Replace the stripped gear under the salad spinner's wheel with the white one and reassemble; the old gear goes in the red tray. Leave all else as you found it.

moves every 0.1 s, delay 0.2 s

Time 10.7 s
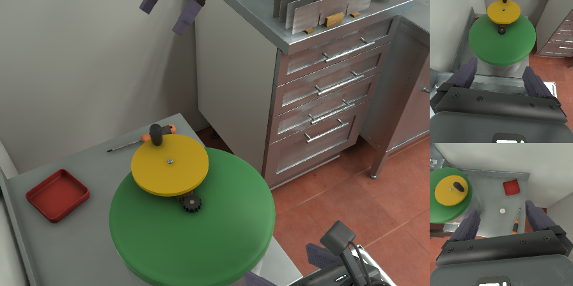C548 R468628448445568451429493570094e579589483 L519640315453562564586517547094e621585244

hold
B500497501
B501489503
B502479505
B503468507
B503459510
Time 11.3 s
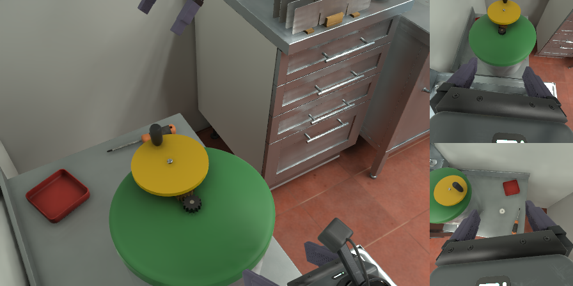C548 R466629449446568451429493570094e578589485 L518640317453562563586517548094e620585246

B504451512
B505445513
B506440514
B506437516
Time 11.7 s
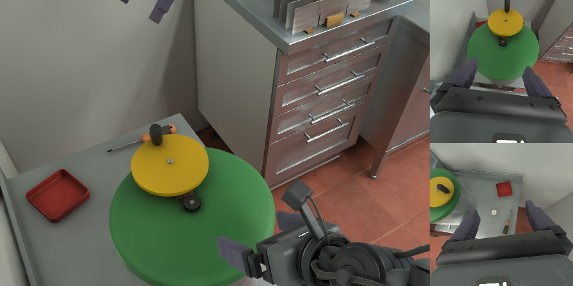C548 R453628461447568449427493568094e565589498 L509640331451562562585516551094e614585261

B506436516
B506436516
B506437515
B506441514
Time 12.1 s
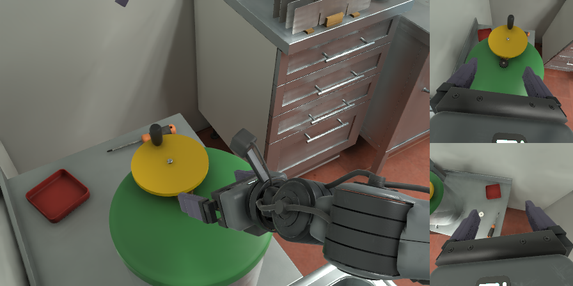C548 R432628477450568447423493564094e542589519 L494640350448562559582517555094e602585285

B505447513
B504454512
B503461510
B502470507
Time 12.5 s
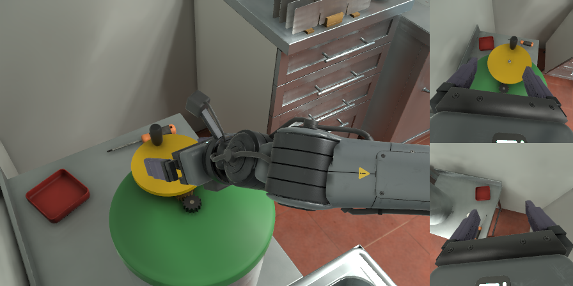C548 R412628491452568445421493560094e520589539 L480640366445561557580517558094e591585307

B502481504
B501491502
hold
hold
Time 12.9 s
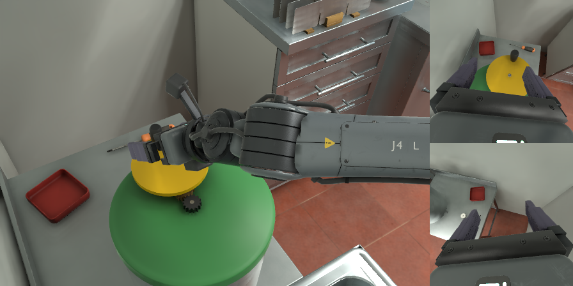C548 R403628497453568444419493559094e508589548 L473640374444561556578517560094e584585318

hold
hold
hold
hold
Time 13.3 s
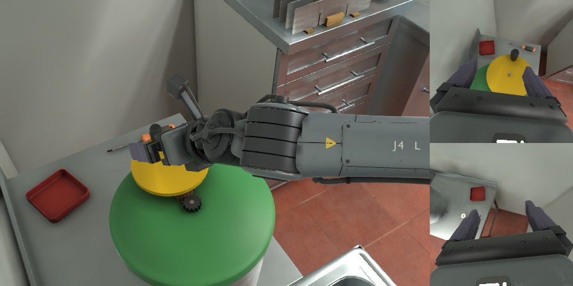C548 R403628497453568444419493559094e508589549 L473640374444562556578517560094e584585319

R505509494499502500500 L502492495502500500500
R510520489499505501500 L504483489504500499500
R515530482498507502500 L508475481505499498500
R518536479497508502500 L509468478507499498500
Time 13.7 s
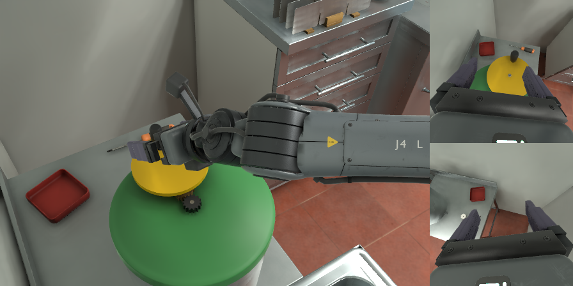C548 R404631496452568444421493561094e509590547 L474637373444560557578515560094e585584318

R519538477497509502500 L510466478508499498500
R519537477497509502500e536517457 L509467479507499499500
R518535478497508502500e532513457 L507472481506499499500
R517533479498507502500e528509459 L505477484506500499500
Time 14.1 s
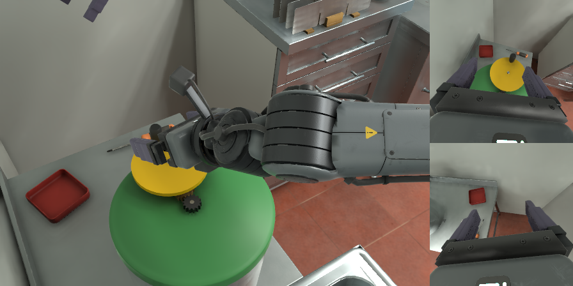C548 R412647486443564448429494570094e524598534 L478624363445556562578506563094e589576314

R518533478498507502500 L504483489504500499500
R521534476497508501500e523495482 L503488493503500499500
R527531477497508501500e516481515 L502494497
R533527483498509502500e510476530
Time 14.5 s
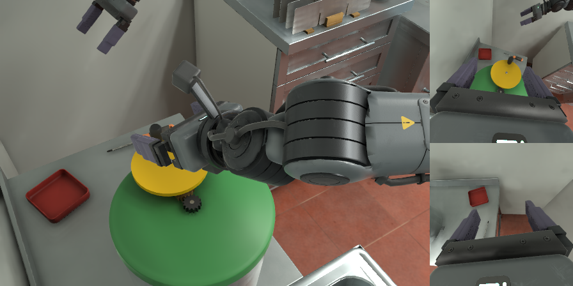C548 R420662476436560453438495578094e537602515 L480614357446552566577501563094e593570312

R539523487498509502500e508477527
R544519489497508502500e508481518 L500500499
R546514492497508502500e510483510 L500500499
R545511494498508501500e512486504
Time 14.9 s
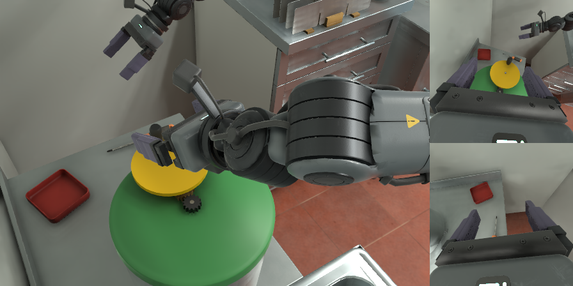C548 R436674468429557459449497586094e542594524 L481613356446552566577500563094e593569312

R540509495498507501500e511490499
R533507495498506501500e510493496
R525505497499504501500e505496498
R517504498500503501500e500499502
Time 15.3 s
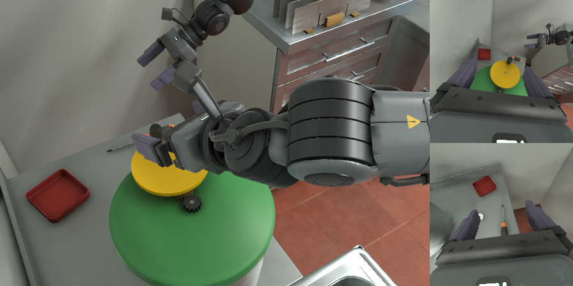C548 R456679466423554465459500591094e547587526 L481613356446552566577500563094e593569312

R508502499
hold
hold
hold
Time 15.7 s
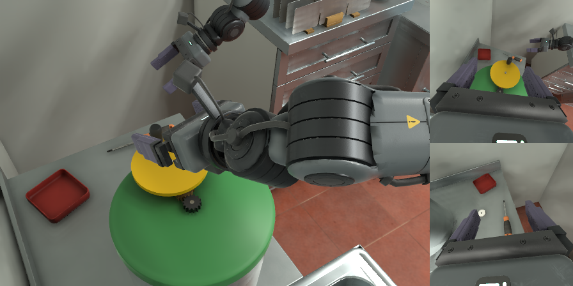C548 R462680465421553468462499593094e548586526 L481613356446552566577500563094e593569312

R500502501 L500502500
R500507500e499506501 L500506500e501506500
R500513500e499514501 L500513500e501514500
R500519500e500519500 L500519500e501519500
R500524500e499522499 L500524500e501521501
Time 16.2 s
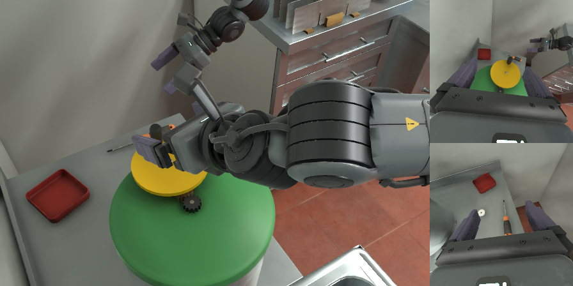C548 R462682465421553468462500593094e548587526 L481615356446552566577500563094e593570312

R500525500e498523498 L500525500e500522501
R499521500e499521499 L500522500e501520501
R500518500e501518500 L500518500e501518500
R500518500e501518501 L500518500e501518500
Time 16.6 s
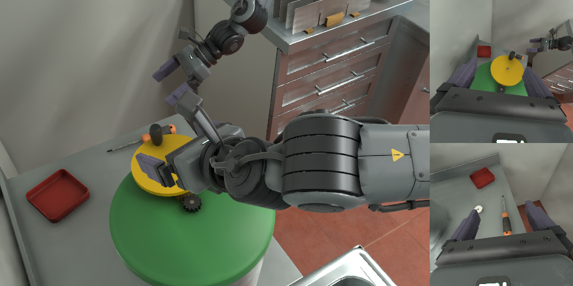C548 R462692465421553468462500593094e548597526 L481625356446552566577500563094e593580312

R500519500e500519501 L500519500e501519500
R500519500e500519501 L500519500e501519500
R500520500e500519500 L500519500e501520500
R500520500e500519500 L500519500e500520500
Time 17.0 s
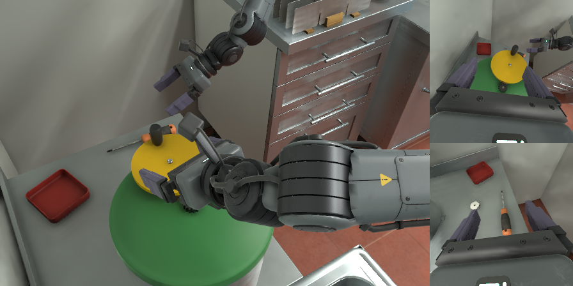C548 R462700465421553468462499593094e548606526 L481634356446552566577500563094e593588312

R500519500e500519500 L499519500e500519500
R500518500e501518500 L499518500e501518500
R500515500e501517501 L500516500e501518500
R500510500e502513503 L500511500e502515499
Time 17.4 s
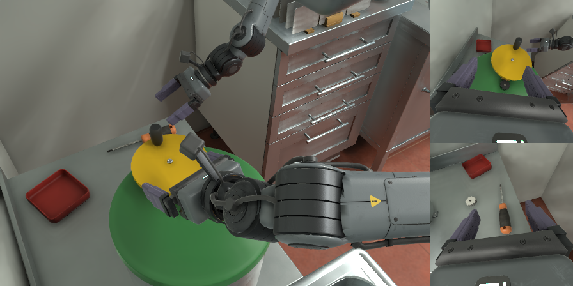C548 R462709465421553468462500593094e548614526 L481642356446552566577500563094e593597312

R500504500 L500504500
hold
hold
hold
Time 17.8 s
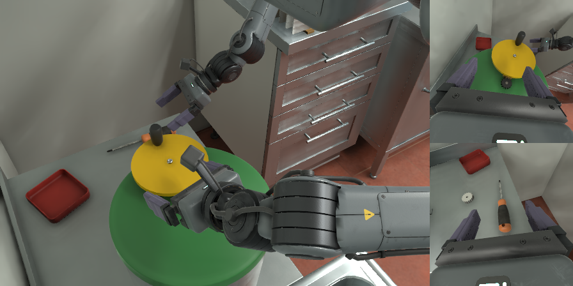C548 R462714465421553468462499593094e548620526 L481647356446552566577500563094e593603312

hold
R499509499499500500466e492507502
R497518498e484514503
R495522498e480517502
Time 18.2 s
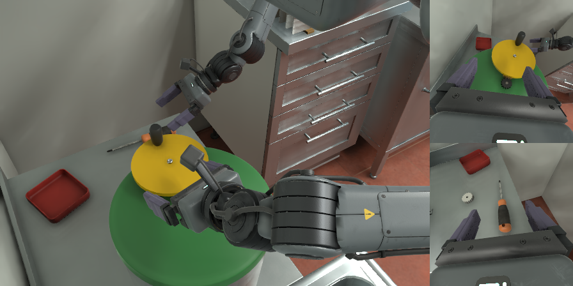C548 R462714465421553468462499593094e548620526 L481647356446552566577500563094e593603312

R496523498e479517501
R496522498e480516500
R496518498e483513499
R497514498e488509498
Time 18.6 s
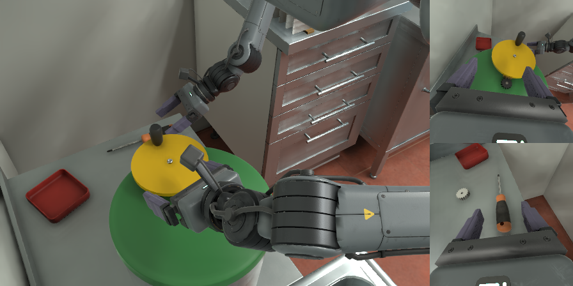C548 R460723464421552467462500593072e540627527 L481647356446552566577500563094e593603312

R498510499500500499500e494506497
R499505500
R500502500
hold
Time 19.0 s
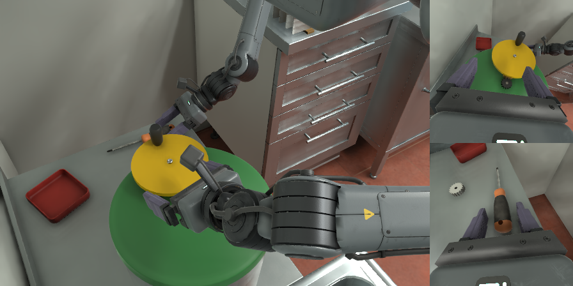C548 R459729463422553467462501592060e534632526 L481647356446552566577500563094e593603312

hold
R500500500500500500460
R500500500500500500460
R500500500500500500460
hold
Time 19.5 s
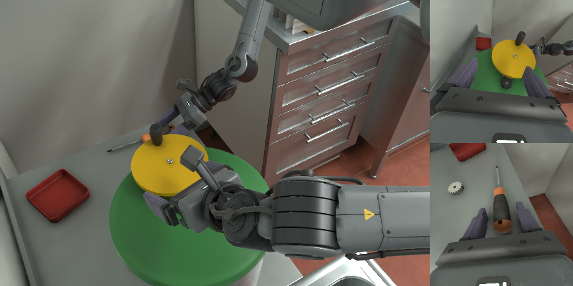C548 R459730463422553468462501593060e534632526 L481647356446552566577500563094e593603312

R500500500500500500460
R500500500500500500467
R501499501
R507497504500499500500e498496507
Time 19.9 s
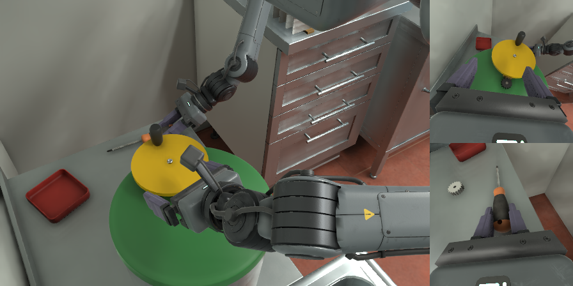C548 R459730463422553468462501593033e534632526 L481647356446552566577500563094e593603312

R513495507e495494513
R519497511500499500500e495493514
R522500512500498501500e496494512
R516502508e498497506
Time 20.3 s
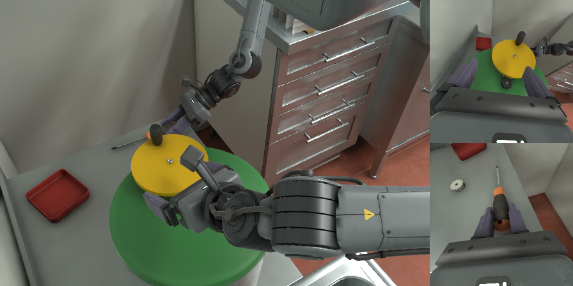C548 R463728465422553467461501592033e533630529 L481647356446552566577500563094e593603312

R507504504
R502503501
hold
hold
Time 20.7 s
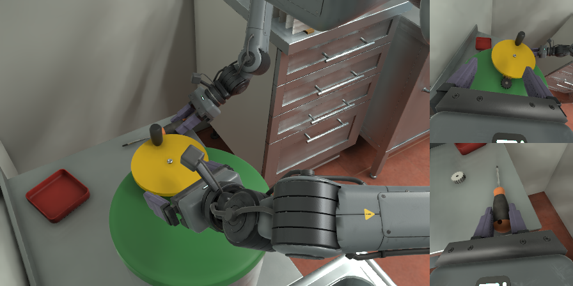C548 R469729469422553466460500592033e532629532 L481647356446552566577500563094e593603312

R500500500500500500521
hold
hold
hold
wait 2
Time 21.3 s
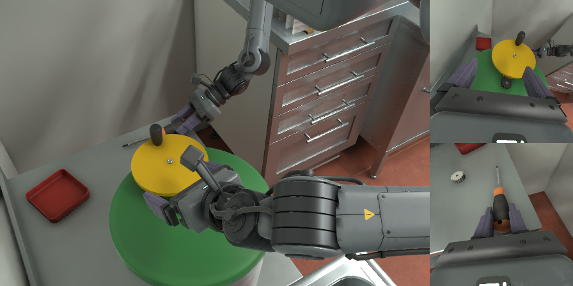C548 R469729469422553466460500592034e532629532 L481647356446552566577500563094e593603312

hold
hold
R500500500500500501500
R498501499497500506500
R497501498495500512500
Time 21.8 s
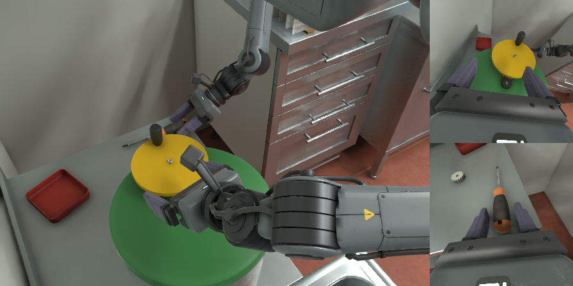C548 R468729469422553466460500592054e532629532 L481647356446552566577500563094e593603312

R496500498494500514500
R497500498494500515500
R496500499494500515500
R496500499493500515500
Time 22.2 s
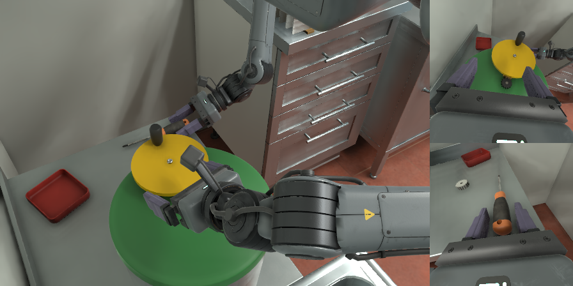C548 R467730468414535462460500591054e533633525 L481647356446552566577500563094e593603312

R496500499493500515500
R498500498494500513500
R500500498497500508500
hold
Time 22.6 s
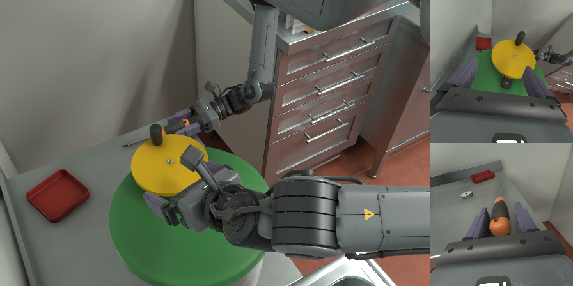C548 R466730468409511460459500591054e532641510 L481647356446552566577500563094e593603312

hold
hold
R500500500500500500460
R500500499500500500460
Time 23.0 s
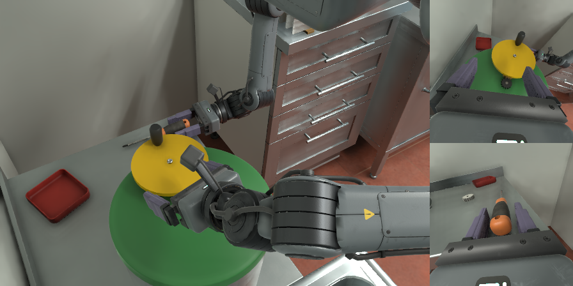C548 R466730467409506459459500591054e531644503 L481647356446552566577500563094e593603312

R500500500500500500460
hold
R500500500500500500460
R500500500500500500467
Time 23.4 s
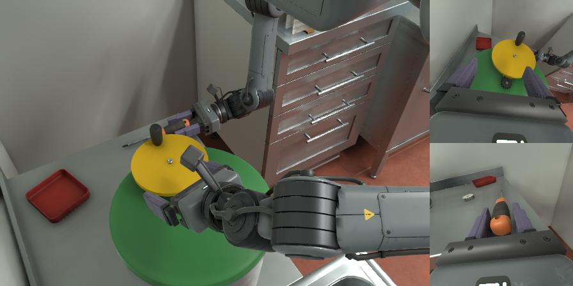C548 R466730467409506459459500591040e531644503 L481647356446552566577500563094e593603312

hold
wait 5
R500494500
R500487500
R499480500
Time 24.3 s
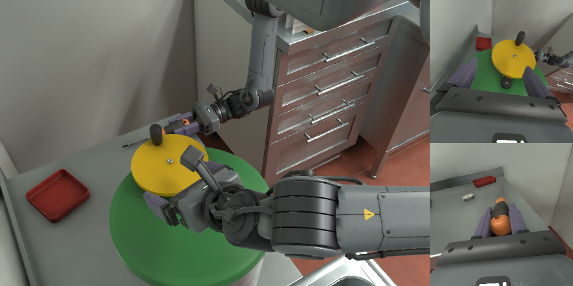C548 R466729467409506459459500591033e531644503 L481647356446552566577500563094e593603312

R497473497500499500500
R492468488501494498500
R486465477503489496500
R482465471505485495500e470479555
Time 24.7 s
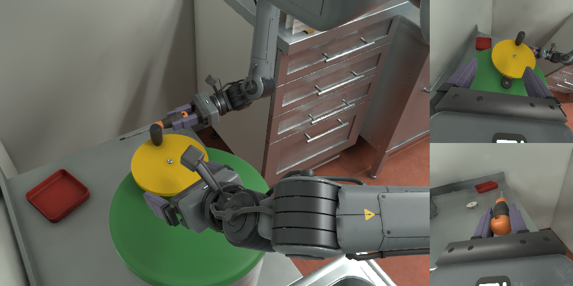C548 R465719466410507458458500591033e534639514 L481647356446552566577500563094e593603312

R482466467505483494500e463481548
R483468466505483494500
R482469466506483495500
R481470466506484496500
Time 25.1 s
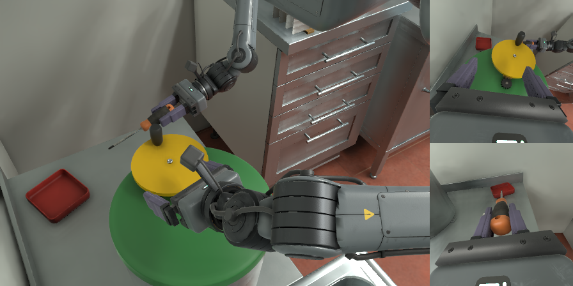C548 R457704453422519440439498579033e522630537 L481647356446552566577500563094e593603312

R481470465506484496500
R482470464507484495500
R482471463508485496500
R482471462509486496500
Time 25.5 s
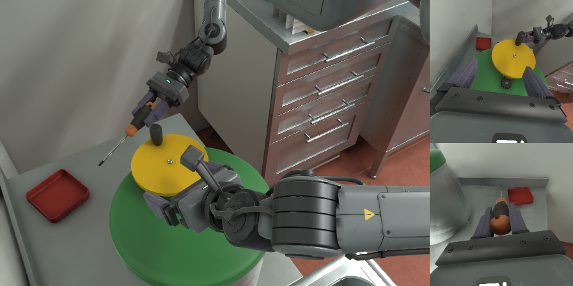C548 R450691437441532425421496561033e501624548 L481647356446552566577500563094e593603312

R483472461509486496500
R483473460509487496500
R484473460509488497500
R485474460509489497500
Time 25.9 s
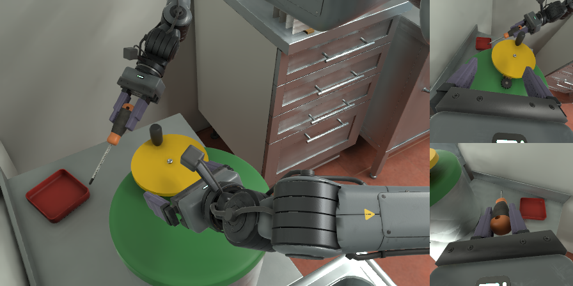C548 R442679420461546420409494541033e480623548 L481647356446552566577500563094e593603312

R485475460510489497500
R486476461510490497500
R486478462510492498500
R488478462510492498500
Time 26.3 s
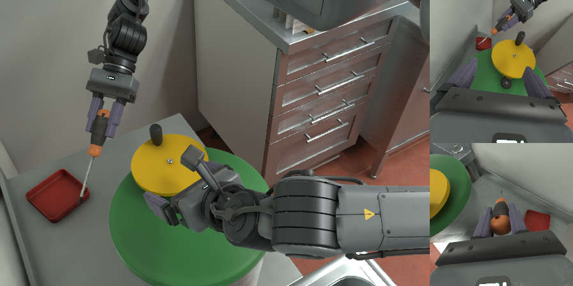C548 R435667402476559423403493524033e459626536 L481647356446552566577500563094e593603312

R490476461511493498500
R492474462512495497500
R495472464513497498500
R499474472512499498500e469475428
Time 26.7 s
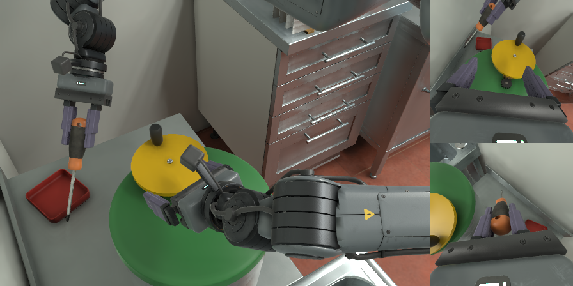C548 R430657385486572432401493513033e440630509 L481647356446552566577500563094e593603312

R503478479510502498500e469461447
R507481485509503499500e465444461
R509481490509505499500e467433467
R509481492509507498500e475430468
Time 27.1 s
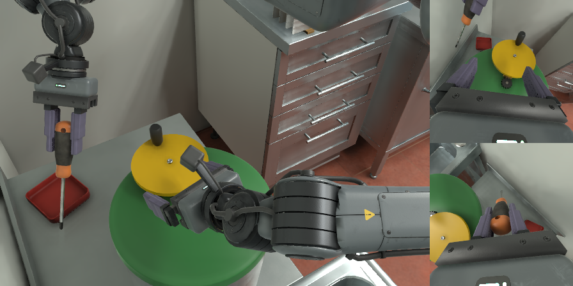C548 R431646373488583445401494512033e425619479 L481647356446552566577500563094e593603312

R513480493509508497500e484428466
R518479496510511496500e493424463
R522478500510513496500e502426463
R524479504510515496500e509435468
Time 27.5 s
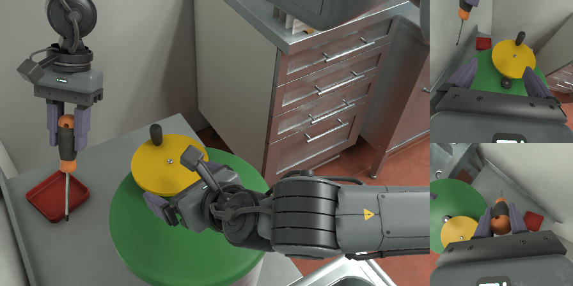C548 R436638369486590459403495522033e414588464 L481647356446552566577500563094e593603312

R526480506509516496500e515446470
R527481507508516495500e517453476
R528483509507516495500e518459481
R529483509507516494500e519462484
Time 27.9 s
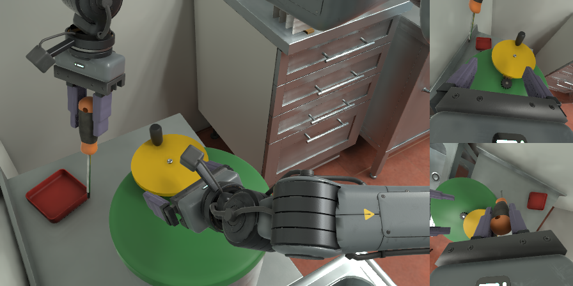C548 R447629371484596476410496544033e418559449 L481647356446552566577500563094e593603312

R530484509507516494500e519466486
R530484508506516493500e518470490
R529486508505515493500e517472494
R528487508504514493500e516474497
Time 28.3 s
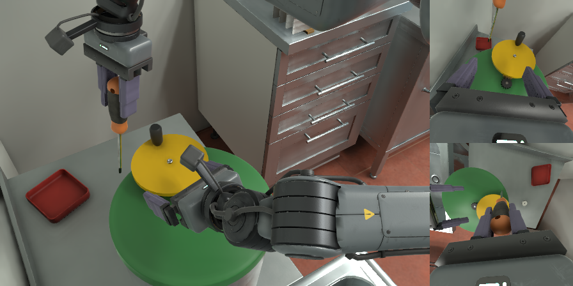C548 R460622376488599490423497564033e426542441 L481647356446552566577500563094e593603312

R526489507504514494500e513479498
R522493506503512494500e510485499
R516499504502508495500e507490500
R509505502501504497500e505495499
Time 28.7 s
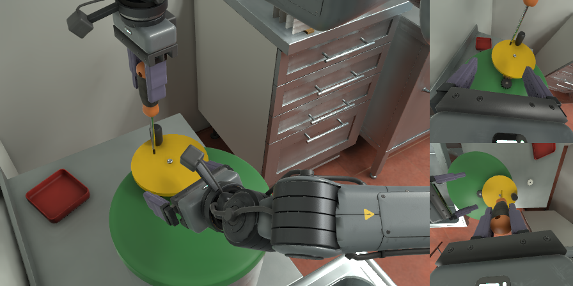C548 R472617379497600498439499580033e433531439 L481647356446552566577500563094e593603312

R504509501501502499500e503498498
R501511500e502499498
R500510500e501499498
hold
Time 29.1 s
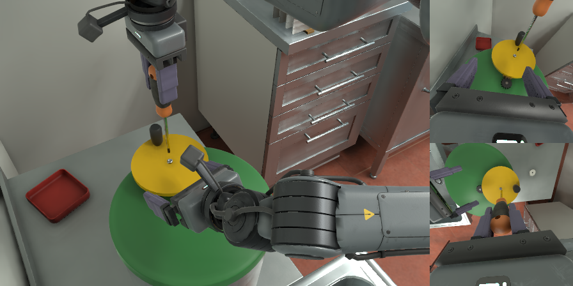C548 R476619380500600500445500583033e436528439 L481647356446552566577500563094e593603312

hold
hold
hold
R500503498
R500506497
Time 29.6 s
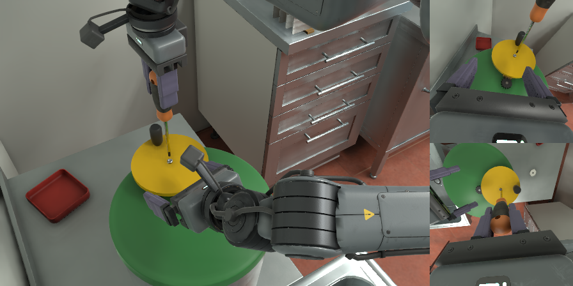C548 R476621380500600500444500583033e436528438 L481647356446552566577500563094e593603312

R500507498
R499507501499496500500
R500505500500477500500
R500504500500457500500
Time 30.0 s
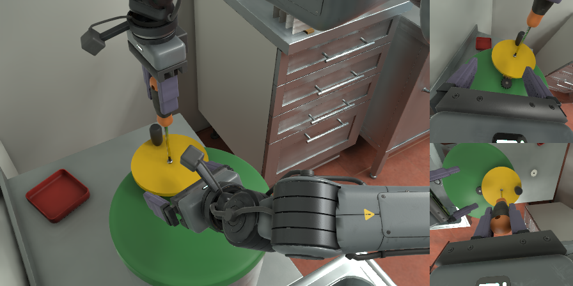C548 R476624379500600500444500583033e436529437 L481647356446552566577500563094e593603312

R500504500500449500500e507489501
R500504502499447500500e508488502
R500504501499446500500e508489502
R500504501499446500500
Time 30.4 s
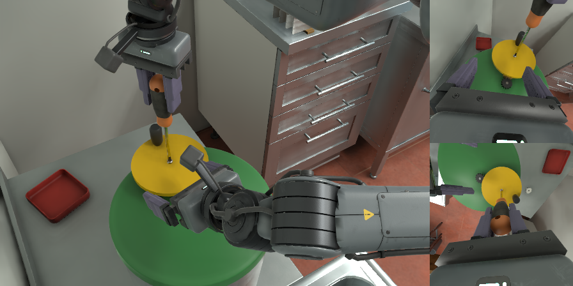C548 R476624379501600501406500533033e438526437 L480647356446552566577500563094e593603312

R501504502499447501500
R501504501499447501500
R500503500500447500500
R500503500500446500500e511488500
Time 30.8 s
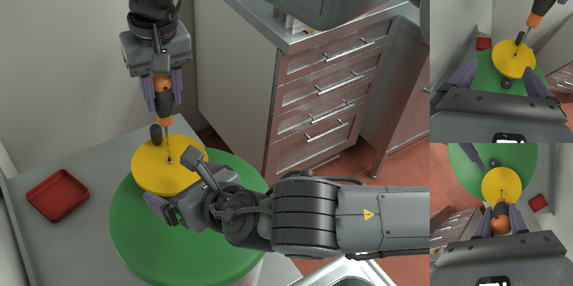C548 R476624380500600500411500454033e441521438 L481647356446552566577500563094e593603312

R500503500500446500500
R500503500500446500500
R500503501499446500500
R500503501499450500500e512490501
